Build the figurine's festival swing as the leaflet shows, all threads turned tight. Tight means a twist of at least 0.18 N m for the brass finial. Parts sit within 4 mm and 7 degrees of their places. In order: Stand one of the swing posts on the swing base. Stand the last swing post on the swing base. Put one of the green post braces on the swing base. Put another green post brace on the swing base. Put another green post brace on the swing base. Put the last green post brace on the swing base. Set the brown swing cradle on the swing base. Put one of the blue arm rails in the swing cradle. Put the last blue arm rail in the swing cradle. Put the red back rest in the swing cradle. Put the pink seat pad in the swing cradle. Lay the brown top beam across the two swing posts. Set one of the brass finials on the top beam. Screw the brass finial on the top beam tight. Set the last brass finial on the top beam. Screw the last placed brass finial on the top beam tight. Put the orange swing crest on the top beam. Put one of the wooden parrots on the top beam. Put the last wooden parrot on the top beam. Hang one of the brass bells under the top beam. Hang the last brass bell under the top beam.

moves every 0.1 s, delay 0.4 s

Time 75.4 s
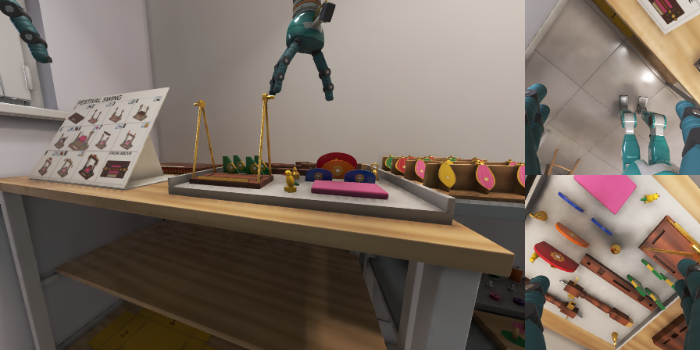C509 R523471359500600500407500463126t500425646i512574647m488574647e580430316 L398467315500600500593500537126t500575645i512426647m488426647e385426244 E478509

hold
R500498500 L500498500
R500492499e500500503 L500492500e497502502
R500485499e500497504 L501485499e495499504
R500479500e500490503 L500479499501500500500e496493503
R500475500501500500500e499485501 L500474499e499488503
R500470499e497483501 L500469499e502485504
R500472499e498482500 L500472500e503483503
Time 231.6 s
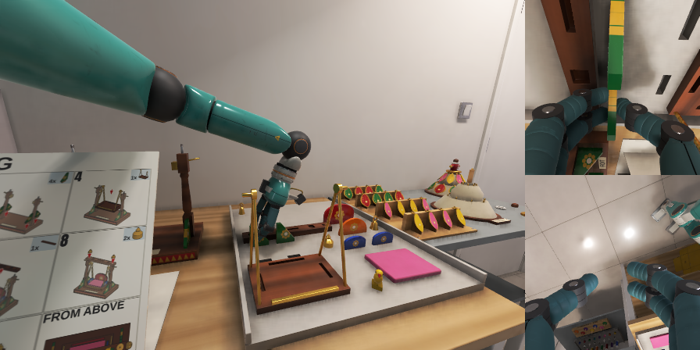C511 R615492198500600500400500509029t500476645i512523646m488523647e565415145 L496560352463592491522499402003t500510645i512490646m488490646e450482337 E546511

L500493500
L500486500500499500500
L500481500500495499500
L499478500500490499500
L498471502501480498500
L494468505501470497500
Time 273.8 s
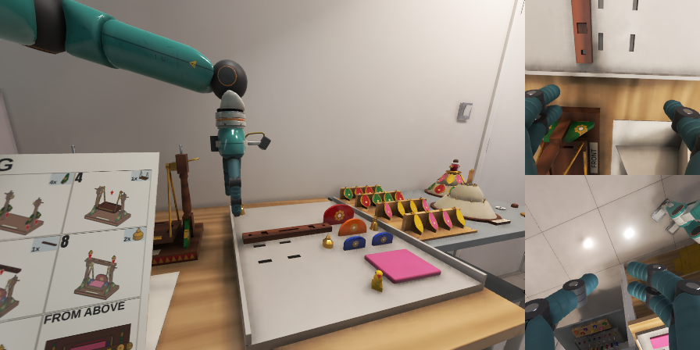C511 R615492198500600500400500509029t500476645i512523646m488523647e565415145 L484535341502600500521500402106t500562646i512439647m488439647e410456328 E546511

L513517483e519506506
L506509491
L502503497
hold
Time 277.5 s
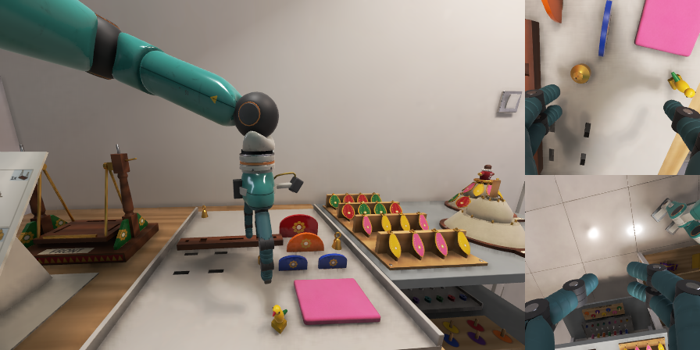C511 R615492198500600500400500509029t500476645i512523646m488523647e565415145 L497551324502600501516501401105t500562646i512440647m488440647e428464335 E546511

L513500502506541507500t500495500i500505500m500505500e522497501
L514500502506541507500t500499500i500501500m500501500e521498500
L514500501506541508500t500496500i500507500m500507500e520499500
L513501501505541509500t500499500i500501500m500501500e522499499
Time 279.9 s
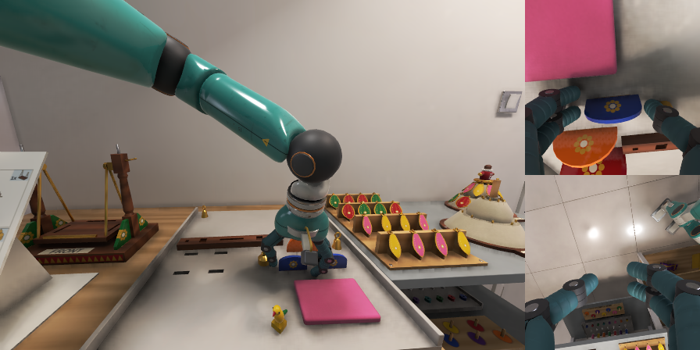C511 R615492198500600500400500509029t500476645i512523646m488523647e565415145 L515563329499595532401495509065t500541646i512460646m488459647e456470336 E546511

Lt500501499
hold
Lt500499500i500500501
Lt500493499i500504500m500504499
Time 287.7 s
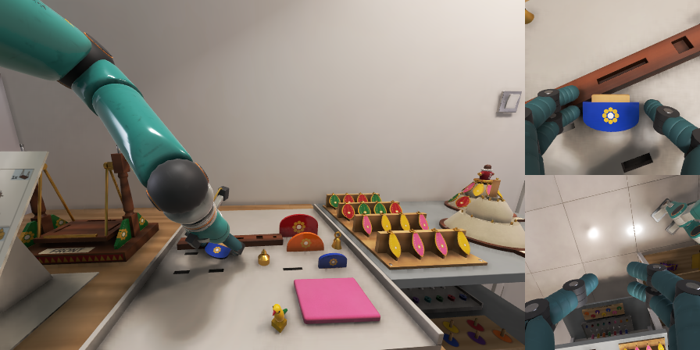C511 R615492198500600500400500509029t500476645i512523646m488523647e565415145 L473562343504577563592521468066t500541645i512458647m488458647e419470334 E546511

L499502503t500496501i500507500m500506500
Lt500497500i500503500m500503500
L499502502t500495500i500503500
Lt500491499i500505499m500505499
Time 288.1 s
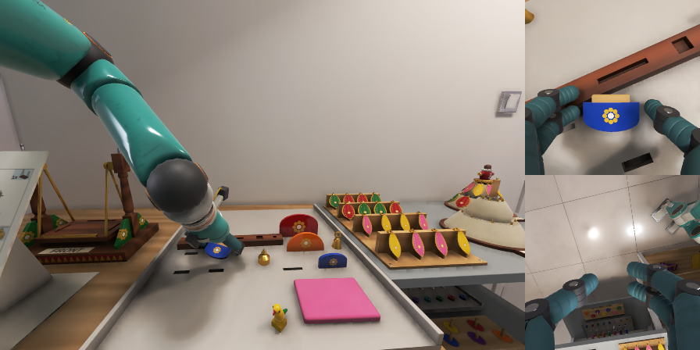C511 R615492198500600500400500509029t500476645i512523646m488523647e565415145 L473562343504577563592521468066t500542645i512458647m488458647e419470334 E546511

Lt500488498i500508499m500508499
L499501501t500489498i500508499m500509499
Lt500490499i500507500m500510499
Lt500491499i500505500m500512499
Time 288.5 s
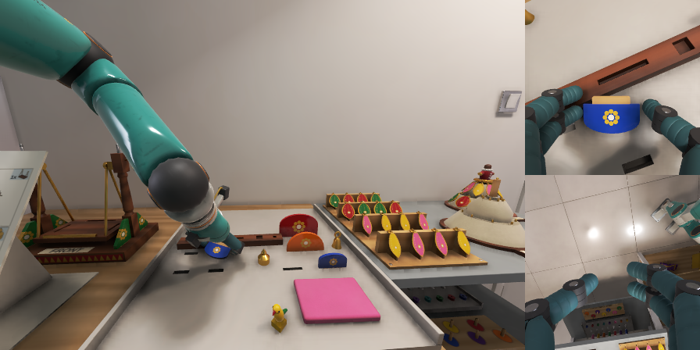C511 R615491198500600500400500509029t500476645i512523646m488523647e565415145 L473562344504577563592522468060t500539645i512462647m488461647e419469334 E546511

Li500504500
Lm500513498
hold
hold
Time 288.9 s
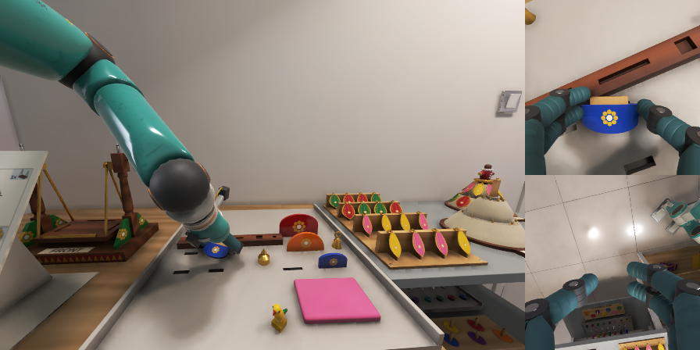C511 R615491198500600500400500509029t500476645i512523646m488523647e565415145 L473562344503577563592523468050t500533645i512471646m488462647e420470334 E546511

L500499500
L500496500
L500493501t500490498i500502499m500513498
L500491501t500491498m500511499
L500490500t500492499i500501500m500510499
L500491500t500494499m500510499
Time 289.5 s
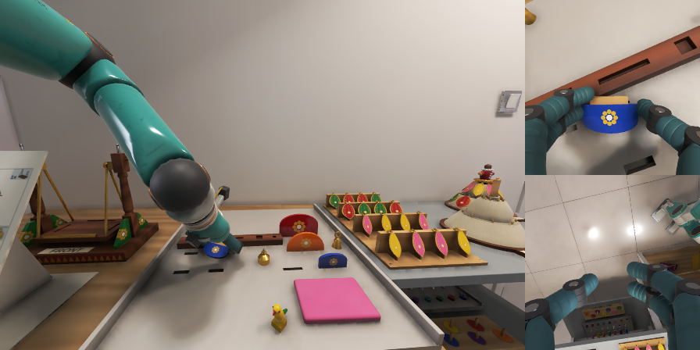C511 R615491198500600500400500509029t500476645i512523646m488523647e565415145 L473562344503577563592523468047t500533645i512474646m488463646e420470334 E546511

L500494500t500496500i500498501m500509499
Lt500498500i500497501m500508499
Lt500499500m500507499
Lt500499500i500497500m500506499
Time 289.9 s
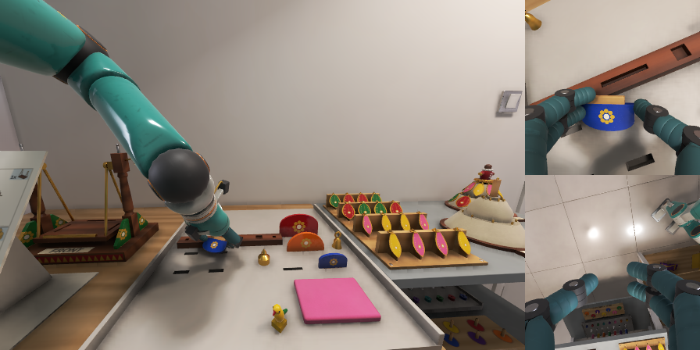C511 R615491198500600500400500509029t500476645i512523646m488523647e565415145 L473559344503577563592523468043t500529645i512475645m488464647e418467333 E546511

L501500500500501500500t500499500i500497500m500505499e503497500
L505501501498506502500t500499500
L511500503496511505500t500498499i500499500m500505499
L512501504495514506500t500496499i500501500m500506499
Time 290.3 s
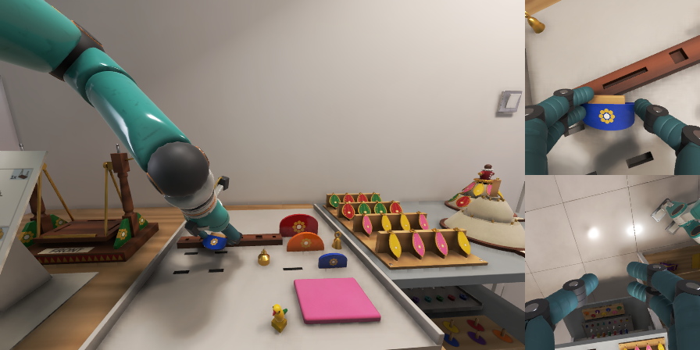C511 R615491198500600500400500509029t500476645i512523646m488523647e565415145 L473557344503577563592523468045t500530645i512473646m488465647e417467333 E546511

L514500505494516506500t500494499i500503500m500507499
L513501505494516506500t500492499i500504500m500509499
L514501505494516506500
L514501504495516506500t500494499i500501500m500509499
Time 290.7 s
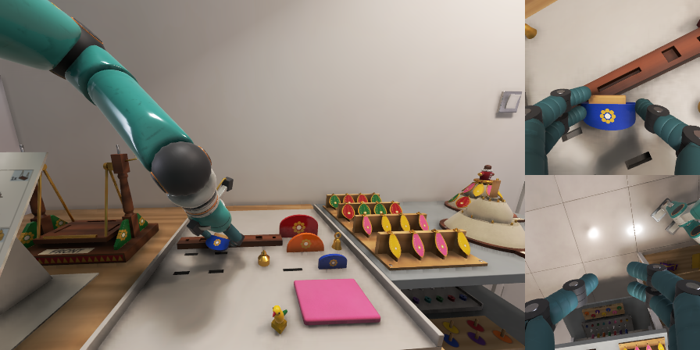C511 R615492198500600500400500509029t500476645i512523646m488523647e565415145 L475558345505579561588525460047t500532646i512470646m488465647e418465333 E546511

L514500505495516505500t500497499i500499500m500508499
L514501505494515506500t500499500i500498500m500507499
L513501505494515506500i500497500
L514501504495516506500t500499500m500506499e511493502
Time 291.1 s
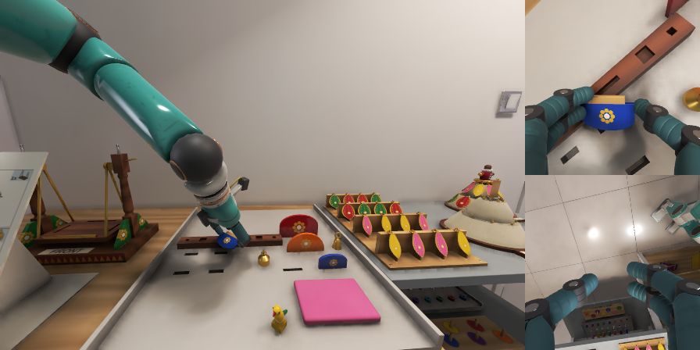C511 R615492198500600500400500509029t500476645i512523646m488523647e565415145 L481558346511585552574528439044t500530645i512474646m488464647e418463332 E546511

L514500504495516506500i500498500m500505499
L514500505494516506500
L514501505494516506500
L514501505495516506500t500497499m500505499
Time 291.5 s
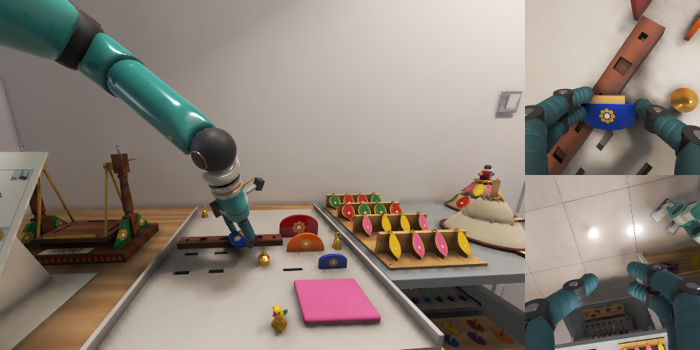C511 R615492198500600500400500509029t500476645i512523646m488523647e565415145 L487558348514590542555528422045t500531646i512472646m488465647e420461332 E546511

L514501505495515506500t500496499i500501500m500506499
L514500505495515506500
L515500504495516506500t500495499i500502500m500507499
L514500504495515506500
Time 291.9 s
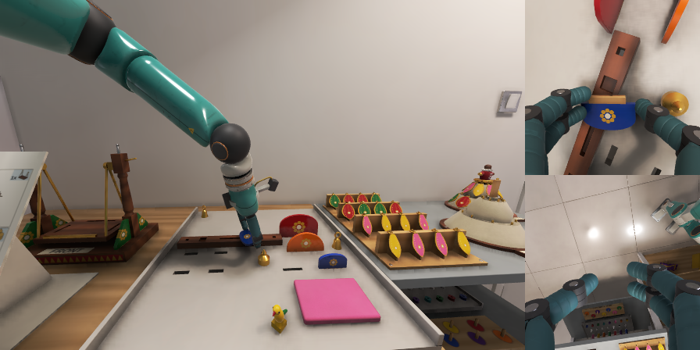C511 R615492198500600500400500509029t500476645i512523646m488523647e565415145 L493559350515594531533525409046t500531646i512471646m488465647e425458333 E546511

L512501504495513505500
L507501502497508503500t500496499
Li500499500m500506499
Lt500497500
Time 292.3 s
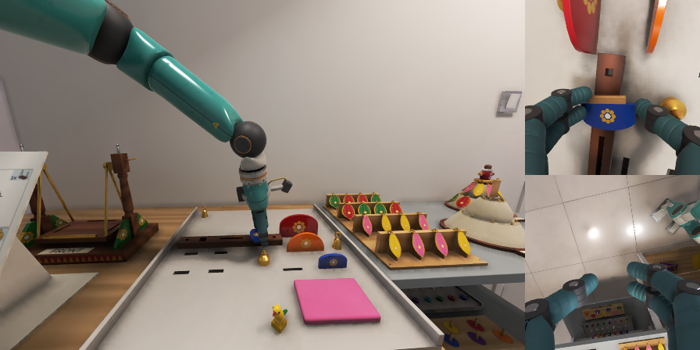C511 R615492198500600500400500509029t500476645i512523646m488523647e565415145 L499559352512597521509520402046t500531645i512471646m488465647e432458335 E546511

Lt500498500m500505499
hold
Lt500497499
L499501501
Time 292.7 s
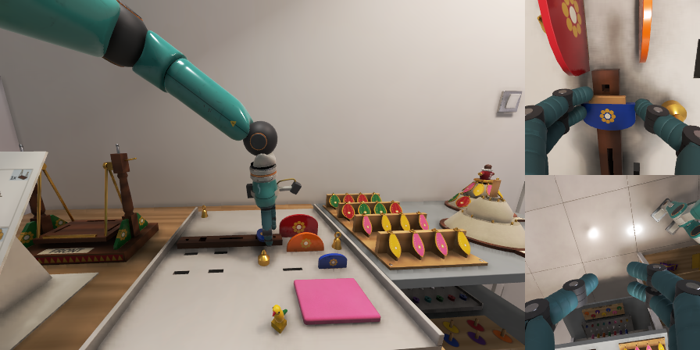C511 R615492198500600500400500509029t500476645i512523646m488523647e565415145 L502559352509598515496516401045t500531645i512472646m488465647e436458335 E546511

L498503502500502500500
L497504502t500496499i500501500m500506499
L498504501t500495499m500507499
Li500502500
hold
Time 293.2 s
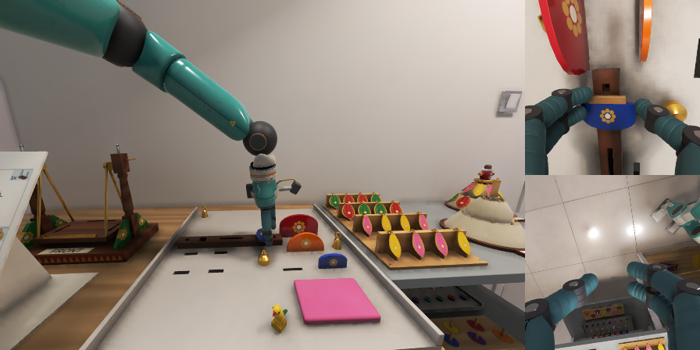C511 R615492198500600500400500509029t500476645i512523646m488523647e565415145 L502559352509598515496516401046t500531645i512471646m488465647e436458335 E546511

L500501500
Lt500496500i500499500
Lt500497500m500506499
Lt500498500i500499500m500503500
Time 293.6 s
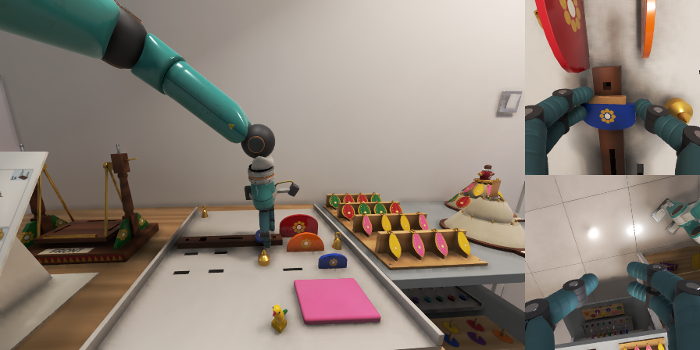C511 R615492198500600500400500509029t500476645i512523646m488523647e565415145 L501561353510598515494516401045t500531645i512473646m488465647e436459335 E546511

Lt500500499i500501500m500501500
Lt500501500i500499500m500498500
Lt500503500i500497500m500497500
Lt500504500i500496500m500495500
Lt500509500i500489500m500492500
Lt500509500i500488500m500492500
Lt500507500
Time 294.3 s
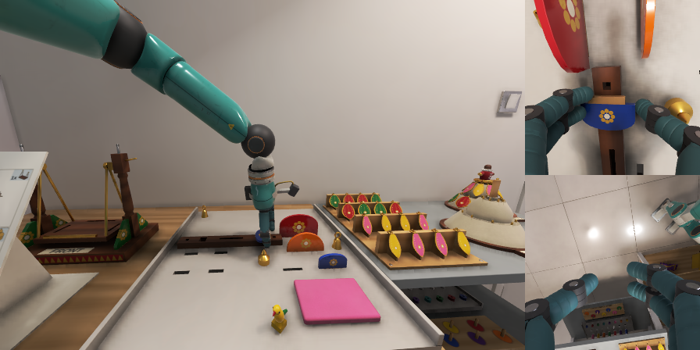C511 R615492198500600500400500509029t500476645i512523646m488523647e565415145 L501561353509598515494516401047t500532645i512472646m488464647e436459335 E546511

Lm500498499
Lm500502499
Lm500503500
hold
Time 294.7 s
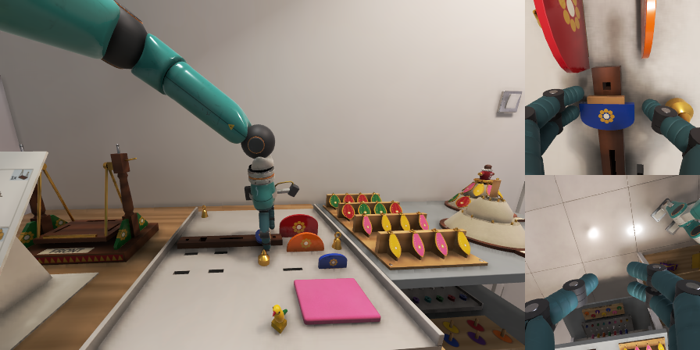C511 R615492198500600500400500509029t500476645i512523646m488523647e565415145 L501561353510598515494516401064t500541645i512462646m488457647e436459335 E546511

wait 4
L500497500
L500492500
L500487500
L500485500e497490497
L500485500
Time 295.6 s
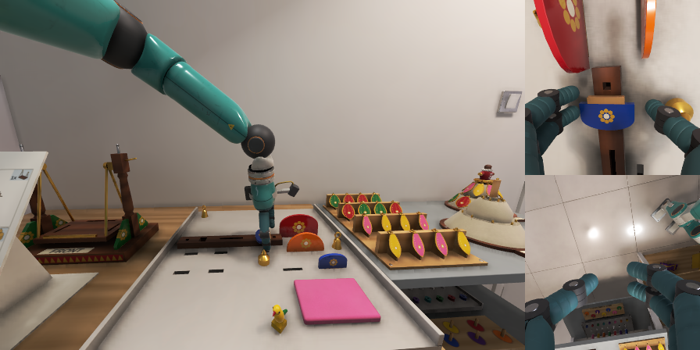C511 R615492198500600500400500509029t500476645i512523646m488523647e565415145 L501561353510598515494516401067t500543645i512459646m488458647e436459335 E546511

L501487500
L500493499
L500496500
hold
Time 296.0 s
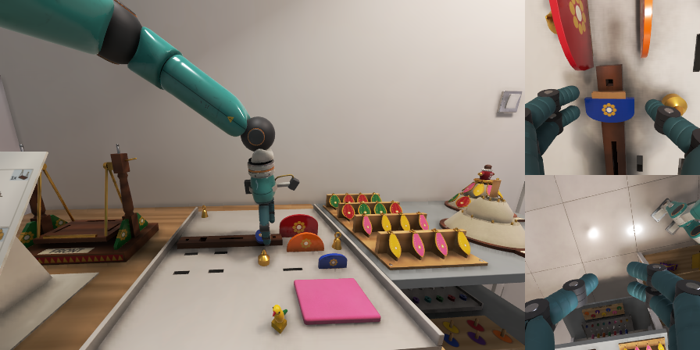C511 R615492198500600500400500509029t500476645i512523646m488523647e565415145 L501556353510598515494516401067t500543645i512459646m488458647e434457335 E546511

L500500500
hold
L499497500500501497500
L496492500500502491500
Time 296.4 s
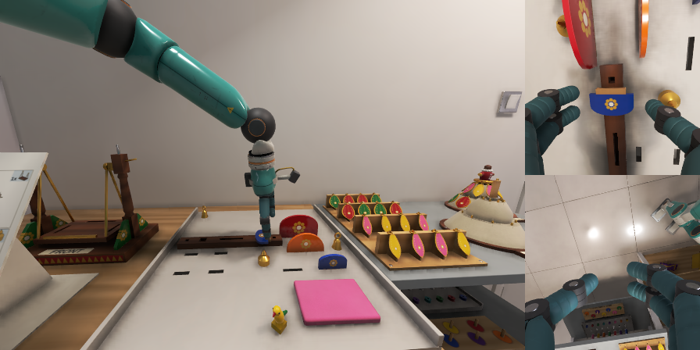C511 R615492198500600500400500509029t500476645i512523646m488523647e565415145 L501553353510598515494516401067t500543645i512459646m488458647e433455334 E546511

L492488500500502486500
L491486499499502483500
L492486500499502483500
L493487500499501485500
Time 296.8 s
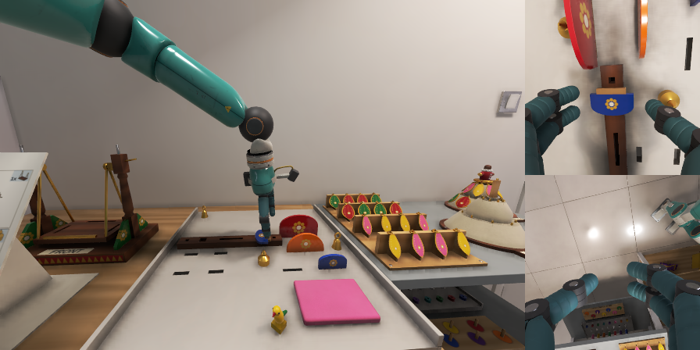C511 R615492198500600500400500509029t500476645i512523646m488523647e565415145 L501552353513598515494516401067t500543645i512459646m488458647e432455334 E546511

L495491500499501489500
hold
L500499500
hold
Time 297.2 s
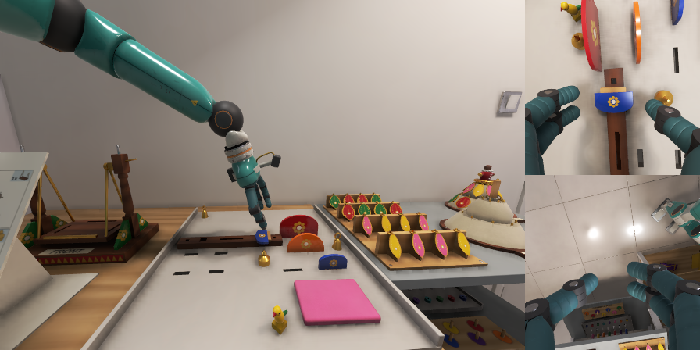C511 R615492198500600500400500509029t500476645i512523646m488523647e565415145 L498546353536592514495517402067t500543645i512459646m488458647e416455329 E546511

hold
hold
L501502502501500499500
L503504505501499497500
L504506507501498494500
